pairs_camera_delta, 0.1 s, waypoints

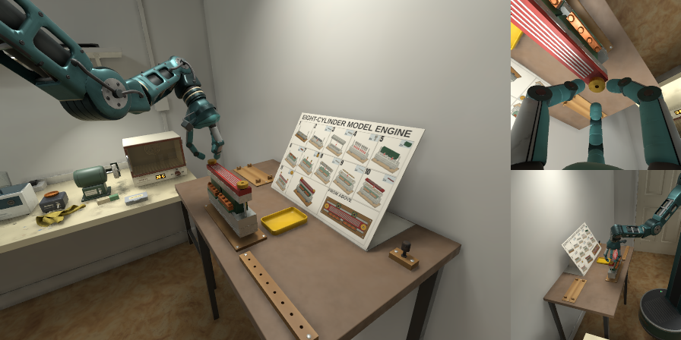R -137 -53 713, 12 86 50, -74 -26 62, 36, tips 0 -26 153, 23 13 153, -23 13 153. Base. Camera 395, -7 -93 -37

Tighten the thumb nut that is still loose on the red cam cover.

position x=+36 y=+10 z=-68 rotation rx=-4.1 ry=-23.9 rz=-9.6 grip=+1 thumb thumb_x=+0 thumb_y=+0 thumb_z=+0 index index_x=+0 index_y=+0 index_z=+0 middle middle_x=+0 middle_y=+0 middle_z=+0 | base forward=+0 left=+0 turn_left=+0.0
